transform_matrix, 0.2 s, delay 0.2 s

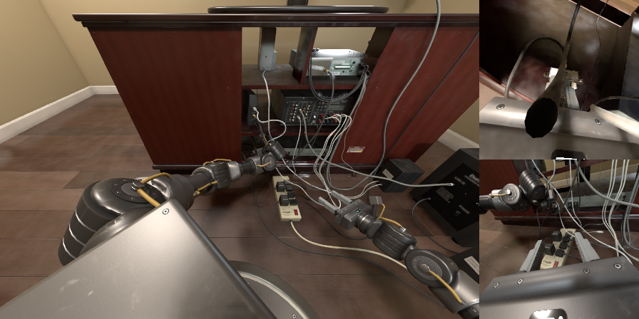R 614 73 96, 32 92 -24, 94 -33 0, 60. L 705 493 35, 35 71 -61, 90 -44 1, 13. Head 45 41. Camera 110 59 617, 53 53 -66, 70 -71 0
right matrix: 0.077 0.944 0.320 0.614 0.229 -0.329 0.916 0.073 0.970 0.002 -0.242 0.096; gripper: 0.060
left matrix: 0.264 0.900 0.348 0.705 0.555 -0.437 0.708 0.493 0.789 0.006 -0.614 0.035; gripper: 0.013
head: 0.780 0.722

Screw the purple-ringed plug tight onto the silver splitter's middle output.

right matrix: 0.077 0.944 0.320 0.614 0.229 -0.329 0.916 0.073 0.970 0.002 -0.242 0.097
left matrix: 0.296 0.905 0.305 0.707 0.542 -0.422 0.726 0.493 0.786 -0.050 -0.616 0.034; gripper: 0.037
head: 0.782 0.721
